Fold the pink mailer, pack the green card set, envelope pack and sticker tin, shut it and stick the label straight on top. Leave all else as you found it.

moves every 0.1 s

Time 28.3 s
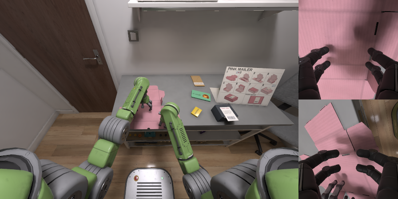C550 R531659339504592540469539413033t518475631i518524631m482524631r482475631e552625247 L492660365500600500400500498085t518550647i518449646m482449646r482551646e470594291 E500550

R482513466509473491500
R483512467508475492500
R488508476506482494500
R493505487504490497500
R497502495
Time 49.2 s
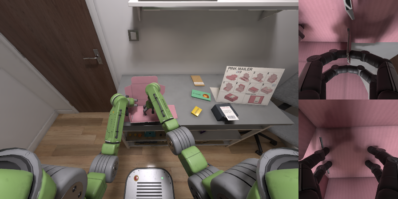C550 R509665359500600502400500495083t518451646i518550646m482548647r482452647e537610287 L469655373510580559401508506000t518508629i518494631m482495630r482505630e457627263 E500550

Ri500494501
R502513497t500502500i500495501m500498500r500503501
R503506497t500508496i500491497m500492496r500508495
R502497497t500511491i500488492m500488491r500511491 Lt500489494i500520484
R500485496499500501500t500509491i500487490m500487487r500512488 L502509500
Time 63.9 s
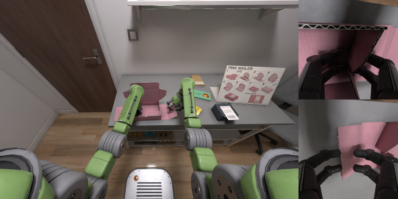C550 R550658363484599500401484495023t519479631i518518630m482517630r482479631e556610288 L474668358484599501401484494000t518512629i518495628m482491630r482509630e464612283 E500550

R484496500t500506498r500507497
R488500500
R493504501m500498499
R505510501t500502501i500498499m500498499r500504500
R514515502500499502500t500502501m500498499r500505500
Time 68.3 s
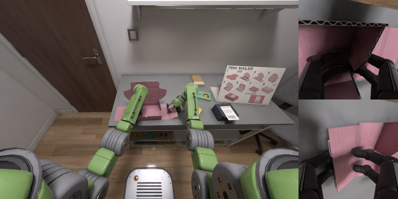C550 R548666362466594498406466495020t519482631i518518631m482517630r482482631e560613287 L475667357475597499403475495001t518512630i518495629m482492629r482510630e468611285 E500550

R498494500 L499509497492500502500
R496488500 L499509497492500502500
R494484500500500501500
R494483500500500502500 L499510497495501503500
R494484500500500503500
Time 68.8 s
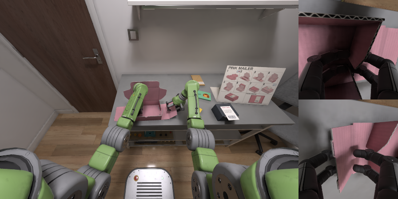C550 R546660362464593499407464495020t519482631i518518631m482517630r482482631e559611287 L475667357475597493403475496000t518512631i518496629m482492629r482510630e468608288 E500550

R493485500499500504500r500500499
R491483500499500505500
R490482500499500506500
R490483500500500507500r500501499
R491487500500500506500t500502499r500502499
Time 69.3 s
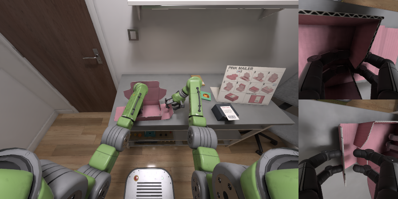C550 R542651362455589498411455495021t519481631i518518631m482517630r482481631e559606288 L474667357475597493403475496000t518512631i518496629m482492629r482510630e468608288 E500550

R494492499
R497497500
hold
Rt499502498
R500499500
R502491500
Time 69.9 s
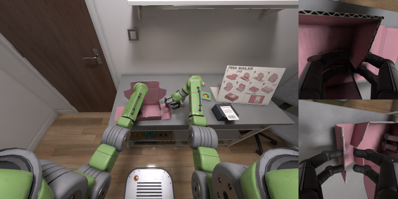C550 R541650362454589498412454495020t518482630i518518631m482517630r482482630e559605288 L474667358475596493403474496000t518512631i518496629m482492629r482510630e468608289 E500550

R505483498500500498500t500501500i500497500m500498500
R504487494500500495500t501500500i500495500m500495500r500499500
R501501488500500493500i500495500
R497516483500500492500i500499500m500499500r500501500
R495526482500500492500t500507497i500491495m500492495r500511495
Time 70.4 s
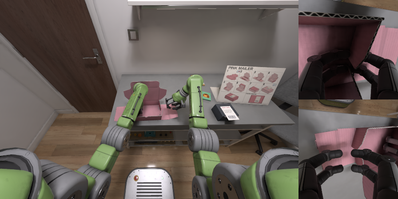C550 R542648357461592499408461495015t519482630i518513631m482513630r482482630e558605283 L475667358475597493403475496000t518512631i518496629m482492629r482510630e468608288 E500550

R495532487t500502500i500498500m500498500r500502500
R495533494500500498500t500504501r500503501
R491528498t500500501i500500501m500500501r500500501
R485521499t500507497i500489494m500489494r500511495
R480514499t500501501i500501501m500501501r500501501
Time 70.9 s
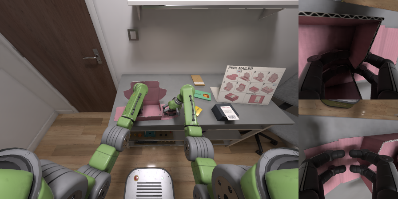C550 R538662353466594499406466495003t519488629i518507628m482508628r482489628e555613278 L474667358475597493403475496000t518512631i518496629m482492629r482510630e468608288 E500550

R476509500t500503500i500498500m500498500r500503500
R475505499t500499502i500506503m500506503r500497503
R475503499i500505502
R474502499i500506503
R475501499i500505502
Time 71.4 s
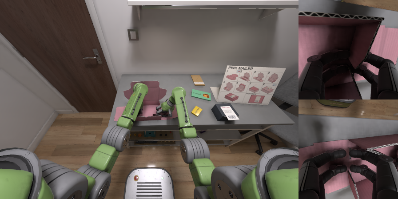C550 R525665353466594499406466495005t519489630i518510631m482511630r482489630e551615278 L475667358475597493403475496000t518512631i518496629m482492629r482510630e468608288 E500550

R481500500i500504501
R488500500
R493500500
R498499500t500497500i500503500m500503501r500497500
R511494502t500493500i500507499m500507500r500493500
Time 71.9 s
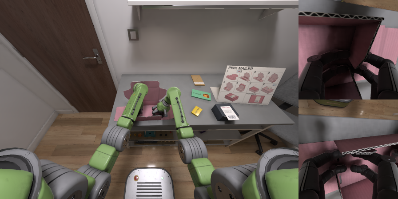C550 R519665353466594499406466495010t519488631i518514631m482512630r482488631e550615278 L475667358475597493403475496000t518512631i518496629m482492629r482510630e468608288 E500550

R523488504t500494500i500508499m500506500r500494500
R532481506e510494507 Le503500504
R535476508
R538476509i500501500
R541479511499500502500i500497500
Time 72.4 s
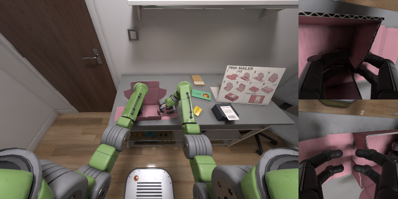C550 R535655356465594499406465495024t519482631i518522630m482518630r482482631e555610281 L475667358475597493403475496000t518512631i518496629m482492629r482510630e468608288 E500550

R546487513499500506500i500496500
R549495514499500510500
R542508512500500510500
R531516509500500508500
R516521504500500505500
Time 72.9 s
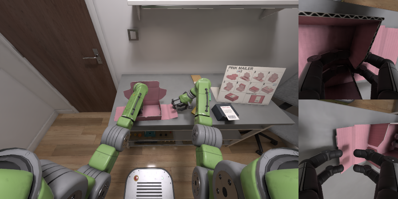C550 R555655362452588498412452495020t519482631i518518630m482518630r482482631e566606289 L474667357475597493403475496000t518512631i518496629m482492629r482510630e468608288 E500550

R506520501
R501514500
R500505500500500500500
hold
hold
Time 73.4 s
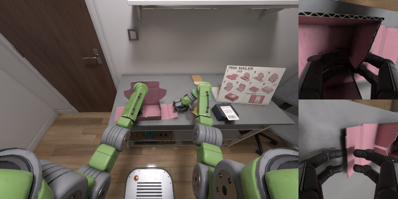C550 R557660362450587497414450495020t519482631i518518630m482518630r482482631e567609290 L474667357475597493403475496000t518512631i518496629m482492629r482510630e468608288 E500550

hold
hold
hold
R499500500
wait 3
R497505501500500496500
R495510501500500492500
R494513500501500490500
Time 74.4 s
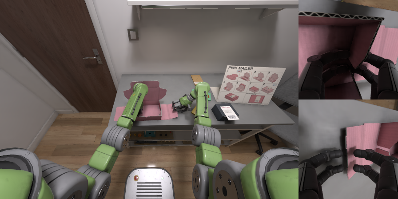C550 R556662362455589497411454495020t519482631i518518630m482518630r482482631e565610290 L474667357475597493403475496000t518512631i518496629m482492629r482510630e468608288 E500550

R493512500501500491500
R489508500500500493500
R485503500500500495500
R484501499
R484499499500500498500
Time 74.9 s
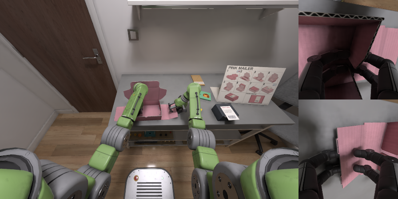C550 R551666362465594498407465495020t519482631i518518630m482518630r482482631e561613288 L474667357475597493403475496000t518512631i518496629m482492629r482510630e468608288 E500550

R488494499
R492487500
R495484500500500501500
R495484500500500502500
R494484500500500503500
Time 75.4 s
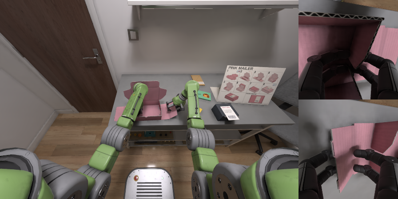C550 R547660362465594498407465495020t519482631i518518630m482518630r482482631e559610287 L475667357475597493403475496000t518512631i518496629m482492629r482510630e468608288 E500550

R493484500500500504500
R491483500500500505500
R489480500499499507500
R486479500499500509500
R484480500499500510500
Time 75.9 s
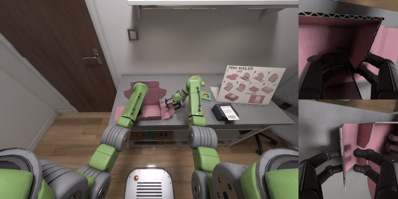C550 R541650362455589498411455495020t519482631i518518630m482518630r482482631e559606288 L474667357475597493403475496000t518512631i518496629m482492629r482510630e468608288 E500550

R483482499499500512500
R482482499499500514500t500501499r500501499
R480485499499500516500
R479487499499500517500
R477490499499500518500t500501500
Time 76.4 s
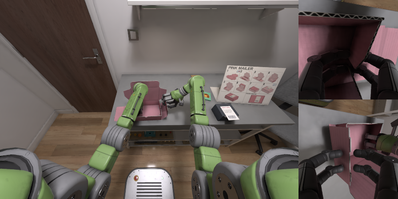C550 R531642361435576497425434496020t519482630i518518630m482518630r482482630e560603288 L474667357475597493403475496000t518512631i518496629m482492629r482510630e468608288 E500550

R476492499499500518500
R475495499499500518500
R476497499499500518500t500503500i500497500m500497500r500502500
R481501499500500516500t500502499i500497499m500497499r500502499
R488506500500500512500t500507497i500489495m500489495r500511495
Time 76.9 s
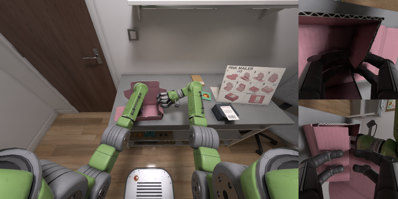C550 R519638360415552496448415497016t519484630i518516630m482516630r482484630e561606287 L474667357475597493403475496000t518512631i518496629m482492629r482510630e468608288 E500550

R499511500500500507500t500512493i500481489m500481489r500519489
R509514501t500513493i500480487m500480487r500520488
R516514501500500499500t500495504i500507505m500507505r500493505
R518513501t500492506r500491507
R512508501t500493505
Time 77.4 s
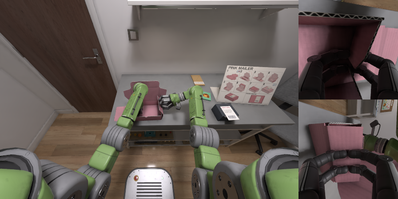C550 R524644361412548495452412497005t519489629i518510628m482510629r482490629e563608289 L474667357475597493403475496000t518512631i518496629m482492629r482510630e468608288 E500550

R505504500t500496503
R500500500500500499500
hold
hold
R500500500t500501500r500500499 L500500500500500500500
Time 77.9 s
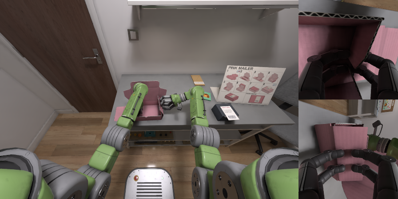C550 R525645361413548495452413497013t519485631i518514630m482514630r482486631e563608289 L474667357475597493403475496000t518512631i518496629m482492629r482510630e468608288 E500550

hold
hold
hold
hold
R504506499 L499508498
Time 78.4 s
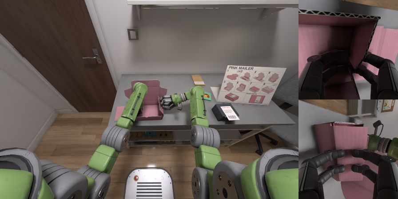C550 R525645360413548495452413497012t519486631i518514630m482514630r482486630e563608288 L475666357476597493403476496000t518512631i518496629m482492629r482509630e468608287 E500550

R508513498 L499513498
R506518498 L499512498
R499519500500500499500
R492514501500500495500
R488508500500500491500
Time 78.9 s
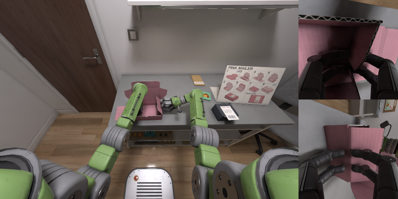C550 R526652361414550495450414497011t519486631i518514630m482514630r482486630e564611289 L474667358476597495403476496000t517512631i518496628m482493629r482509630e467608288 E500550

R488508499500501489500
R489511499500500488500m500501503
R490513499499500490500i500502504m500502504
R492514500499500493500i500502505m500502505
hold
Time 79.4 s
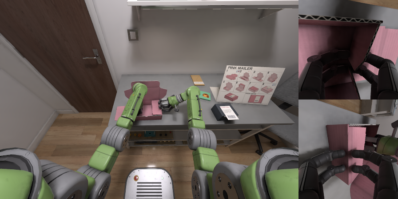C550 R525654361423564497436423496011t519487630i518514629m482514629r482486630e560611288 L474667359476597495403476496000t517512631i518496628m482493629r482509630e467608289 E500550

Ri500501504m500501504
R494506499t500498502i500498502r500500501
Rt500498503m500498501
Ri500496500m500497500
R494505499499500498500t500494504i500499499m500499499r500497502
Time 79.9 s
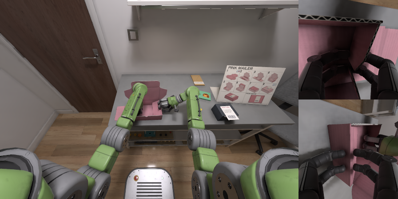C550 R524655361424564497436424496014t518487629i518517633m482517633r482486630e560611287 L474667359476597495403476496000t517512631i518496628m482493629r482509630e467608288 E500550

R494506499500500490500
R494507499500500483500t500494503i500499498m500499498r500497502
R495506499500500480500i500498498r500497502
R496505500500500479500t500500499
R497505500500500479500t500502499i500497499m500498499
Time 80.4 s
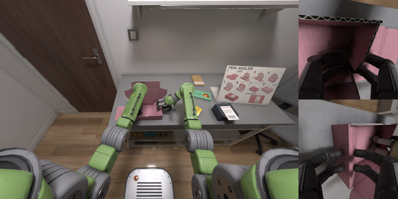C550 R524657361443582498418443496021t519480632i518517631m482517631r482482631e556610286 L475667358477597495403476496000t517512631i518496628m482492629r482509630e468608288 E500550

R498505500501501479500t500500499i500501500m500502499r500497501
R499505500501501481500t500499499i500502499
R499506500500500483500m500503499r500499499
R498506500500500486500i500501500
R498507500500500487500t500498500i500503500m500503500r500499499
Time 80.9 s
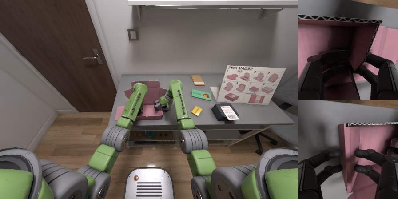C550 R524659361471596499404471496024t518480631i518520630m482520630r482480631e550609286 L475667358477597495403476496000t517512631i518496628m482492629r482509630e468608288 E500550

R498507500501500487500
R498506501501500487500m500502501
R498506500500500487500
R498504500501500487500t500502499i500499500m500499500r500502499
R499502500506500490500t500504499i500495499m500495499r500505498
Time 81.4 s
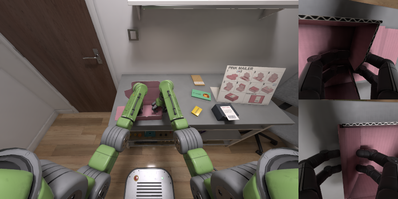C550 R524662360493600500400493496028t518479630i518523630m482523630r482479631e544609286 L475667358477597495403476496000t517512631i518496628m482492629r482509630e468608288 E500550

R500499501511501494500t500504499m500494498r500506498
R501497500516501497500t500504499i500494498
R501494500519500499500i500494498m500496498r500505498
R501493500520500500500t500504498i500493497m500496498r500506497
R501493501520500501500t500505497i500492497m500496498r500507497
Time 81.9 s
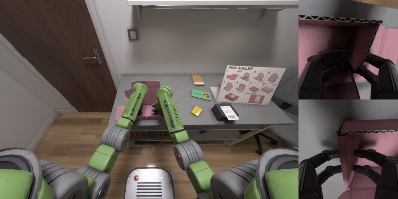C550 R525660361499596527400500496022t518483630i518520630m482517628r482483630e546617272 L475667358477597495403476496000t517512631i518496628m482493629r482509630e468608288 E500550

R501493500521500501500t500505498i500491497m500495499r500507497
R500493500521499501500t500505498i500491497m500495499r500508497
R500493500521500500500t500506498i500491497m500495499r500508497
R500493501521500500500t500507497i500490496m500495498r500510495
R500493501521500500500t500507497i500490496m500496499r500510495
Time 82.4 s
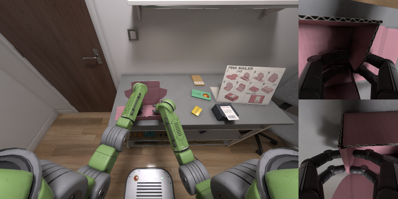C550 R525656362498580560400500496014t519486630i518517629m482510626r482487629e550626254 L475667358477597495403476496000t517512631i518496628m482493629r482509630e468608288 E500550

R501494501521500501500t500507496i500489495m500496499
R501494500521500501500i500487494m500497499r500510495
R501495500518500500500t500509495i500485493m500495498r500512494
R501497500511500499500t500511495i500484493m500494498
R501498501t500512494i500483493m500493498r500508497
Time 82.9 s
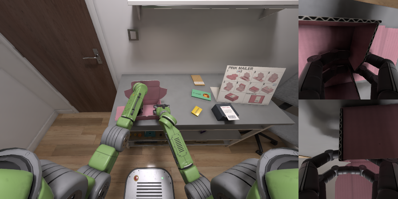C550 R526653363497558582400500496012t519488630i518516629m482507625r482495626e555631241 L475667359477597495403477495000t517512631i518496628m482492629r482509630e468608288 E500550

R500499501501500500500t500511494i500484493m500494498r500507497
Rt500508494i500487494m500497499r500504498
Rt500506496i500491496m500500501r500501500
Rt500508494i500487494m500497499r500504498
Rt499514490i500480488m500489493r500512492
R500501501t499515489i500478487m500488492r500513491
R500505501t500517488i500476486m500486491r500515490
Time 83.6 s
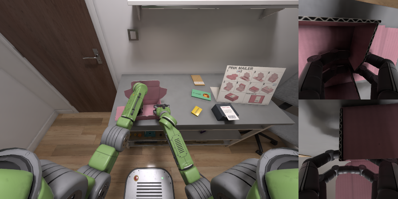C550 R526653363496557582400499496011t518488631i518515630m482507627r482495627e555631240 L475667359477597495403476495000t517512630i518496628m482492629r482509630e468608288 E500550

R500509500m500485491
R500512500i500475485m500485490r500515489 L498511496
R501516500t499518487m500484490r500516489
R501520500t499519487i500474485m500484489r500517488
R501523500i500473484m500483488r500517487
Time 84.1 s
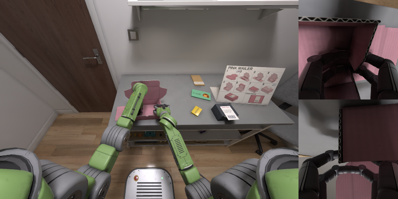C550 R526654363496556583400498496012t518488631i518516629m482506627r482495627e555632241 L475667359477597495403476495000t517512630i518496628m482492629r482509630e468608289 E500550

R501523500
hold
hold
R501518501t501513493i500481491m500488493r500512492
R500513501498499497500t500503498i500494498m500497498r500503498
R500508502t500499500i500500501m500501500r500499500
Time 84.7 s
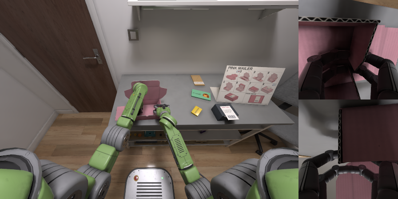C550 R526654364496557582400498496012t518488631i518515629m482507627r482495628e555632241 L475667359477597495403476495000t517512630i518496628m482492629r482509630e468608289 E500550

R499503503499498498500t500499500i500501500
R499500503496499499500t500498500i500501500m500502500r500498500
R498498502492499499500t500498500i500502500m500502500r500498500
R498500502487500499500t500497500i500502500m500503500r500497500
R498504501483500499500m500502500r500498500
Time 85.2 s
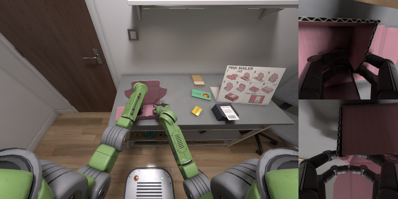C550 R525654364495565576400500494021t518483631i518520630m482510627r482492628e553630246 L475667359477597495403476495000t517512630i518496628m482492629r482509630e468608288 E500550

R498506500480500499500t500495500i500503499m500507501r500491501
R498507500479499498500i500504500m500507502r500491502
R498507500479499498500t500498499m500507502r500491502
R499509500479500499500i500503500m500505502r500490504
R499511500480499503500i500502501r500489506
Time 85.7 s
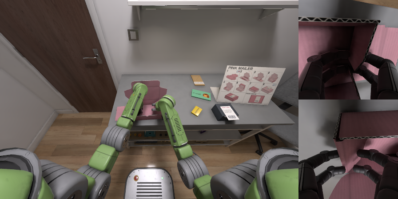C550 R524655363497587549400500494030t518479631i518525630m482518630r482486625e548623262 L475667359477597495403476495000t517512630i518496628m482492629r482509630e468608289 E500550

R500514499481498507500m500502501r500488508
R500515499482496511500r500487510
R501518499482496514500t501501500r500485512
R501520499483497515500m500501500r500483513
R500522499483497515500r500479516
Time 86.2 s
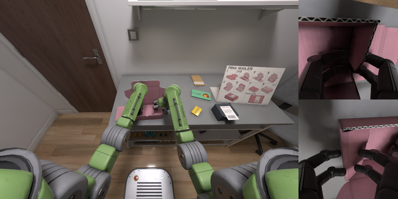C550 R524656363478595523403479491031t519479630i518527631m482520630r482489619e549615275 L475667359477597495403476495000t517512630i518496628m482492629r482509630e468608289 E500550

R499524499482496514500i500499499r500476519
R498525499482496514500t500503500i500500499m500497500r500484517
R497526498484497512500t500502499i500497499m500497499r500489514
R496526498488498508500t499503498i500494498m500493497r500492513
R496522498492499504500t500503499i500494498r500492513
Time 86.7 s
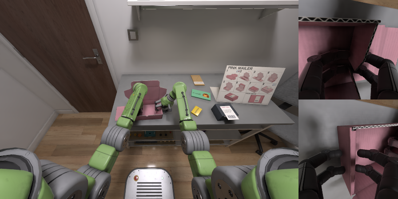C550 R524662362458591500409458494026t519482629i518524630m482520630r482483628e552611285 L475667359476597495403476495000t517512631i518496628m482492629r482509630e467608288 E500550

R499505501t500503499i500495498m500493498r500503499
R500502499499500500500t500504499i500496499r500506497
R501502500t500504499i500496499m500493498r500507497
R501502500t500505499i500496499m500492498r500507497
R501502500t500505498i500495498m500491497r500507497
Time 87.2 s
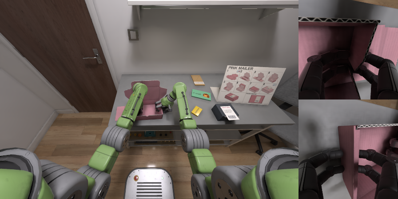C550 R525663362457590497410457494021t519483630i518520628m482519629r482484629e553610286 L475667358477597495403476495000t517512630i518496628m482492629r482509630e468608288 E500550

Ri500494498m500489497r500508497
Rt500505497i500493497m500489496r500508496
Rm500488495r500509495
R500504500500501494500t500506497i500492497m500487495r500510495
R500505500500501487500
